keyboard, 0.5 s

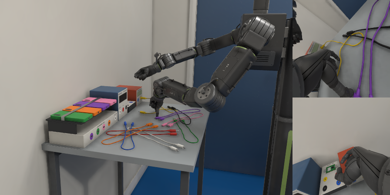R -47 273 1557, -59 55 -59, -66 10 74, 6, tips 15 26 91, 15 53 92, 5 37 62, -8 34 55, -18 32 50. L 59 429 1402, -18 98 3, 3 4 -100, 61, tips 11 14 98, 12 -82 100, 6 -36 63, -8 -34 56, -18 -34 49. Base. Camera 1255, 0 24 97, 100 -1 0

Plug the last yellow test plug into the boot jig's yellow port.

L> r5 x18 thumb 1 -14 2 index 1 2 0 little 0 1 1
